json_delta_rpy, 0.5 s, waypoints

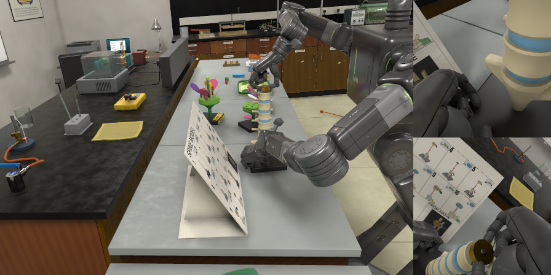R 360 -120 292, 0 1 -100, 99 12 0, 16, tips 17 25 106, 17 68 107, 7 44 64, -10 41 57, -21 41 52. L 387 -70 18, -25 -43 -87, -87 50 0, 15, tips 17 -26 106, 17 -68 108, 6 -43 74, -10 -40 66, -21 -39 59. Base. Camera 443 1063 638, 11 -91 -40, -99 -9 -7

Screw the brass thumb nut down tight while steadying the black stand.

{"right": {"position": {"x": -0.2, "y": 2.0, "z": 0.0}, "rotation": {"roll": -0.4, "pitch": -0.2, "yaw": -50.5}, "grip": 0.02, "thumb": {"thumb_x": 0.2, "thumb_y": 8.6, "thumb_z": -3.3}, "index": {"index_x": 1.6, "index_y": -10.0, "index_z": -4.1}, "middle": {"middle_x": 0.0, "middle_y": 0.7, "middle_z": -0.8}, "ring": {"ring_x": -0.6, "ring_y": 2.6, "ring_z": -1.5}, "little": {"little_x": 0.2, "little_y": 0.3, "little_z": -1.0}}, "left": {"position": {"x": -0.2, "y": 2.0, "z": -4.0}, "rotation": {"roll": -0.3, "pitch": 0.1, "yaw": 0.0}, "grip": 0.17, "thumb": {"thumb_x": -1.5, "thumb_y": 0.2, "thumb_z": 0.8}, "index": {"index_x": 0.0, "index_y": 0.4, "index_z": 0.0}, "middle": {"middle_x": 0.0, "middle_y": 0.3, "middle_z": 0.1}, "ring": {"ring_x": 0.3, "ring_y": 0.1, "ring_z": 0.1}, "little": {"little_x": 0.3, "little_y": 0.0, "little_z": -0.7}}, "base": {"forward": 0.5, "left": 0.1, "turn_left": 0.0}}
